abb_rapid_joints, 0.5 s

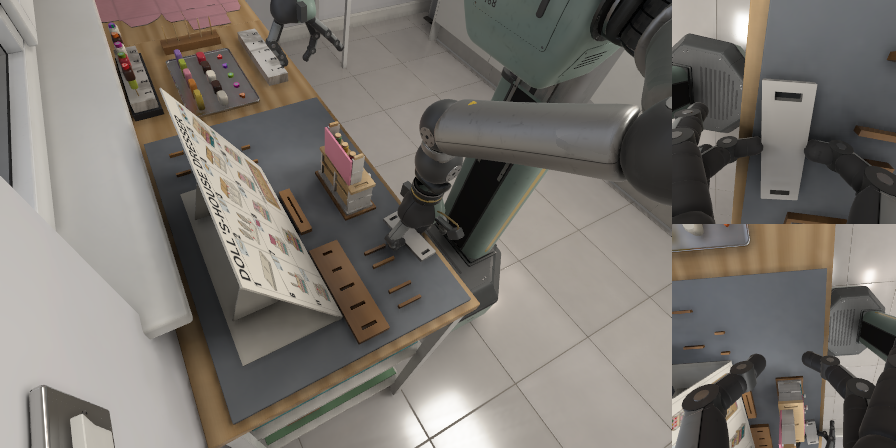R joints 132 47 -129 120 -71 21 -23, 459 -260 1004, -1 1 -100, -100 -1 1, 36, tips 0 -28 145, 23 102 129, 0 26 147, -23 102 129. L joints 99 35 -126 124 -60 -10 1, 390 175 808, 0 0 -100, 99 13 0, 35, tips 0 27 128, 23 -80 144, 0 -26 129, -23 -80 144. Torso joints 718. Base. Camera 761 483 1471, -30 -50 -81, -89 46 5
T_ROB_R: MoveAbsJ [131.5,46.7,-128.9,120.3,-70.5,20.6,-22.7], vmax, fine, tool0;
T_ROB_R: g_MoveTo 35.7;
T_ROB_R: Set_thumb [0.0,-27.6,145.2];
T_ROB_R: Set_index [23.0,102.3,129.5];
T_ROB_R: Set_middle [0.0,25.8,146.8];
T_ROB_R: Set_ring [-23.0,102.3,129.2];
T_ROB_L: MoveAbsJ [99.3,35.4,-126.2,124.0,-60.1,-10.3,0.8], vmax, fine, tool0;
T_ROB_L: g_MoveTo 35.0;
T_ROB_L: Set_thumb [0.0,27.1,128.1];
T_ROB_L: Set_index [23.0,-79.8,144.3];
T_ROB_L: Set_middle [0.0,-25.6,129.5];
T_ROB_L: Set_ring [-23.0,-80.2,144.1];
Set_torso [718.4];
Set_base [0.0,0.0,0.0];

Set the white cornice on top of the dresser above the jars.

T_ROB_R: MoveAbsJ [131.6,46.8,-128.9,120.4,-70.5,20.6,-22.7], vmax, fine, tool0;
T_ROB_R: g_MoveTo 35.8;
T_ROB_R: Set_thumb [0.0,-27.7,145.2];
T_ROB_R: Set_index [23.0,101.8,130.0];
T_ROB_R: Set_middle [0.0,25.9,146.7];
T_ROB_R: Set_ring [-23.0,102.3,129.1];
T_ROB_L: MoveAbsJ [103.2,35.7,-123.4,127.3,-63.3,-6.4,4.4], vmax, fine, tool0;
T_ROB_L: g_MoveTo 20.2;
T_ROB_L: Set_thumb [0.0,21.8,126.2];
T_ROB_L: Set_index [23.0,-77.3,145.5];
T_ROB_L: Set_middle [0.0,-16.9,126.7];
T_ROB_L: Set_ring [-23.0,-77.7,145.1];
Set_base [0.1,-0.1,0.0];
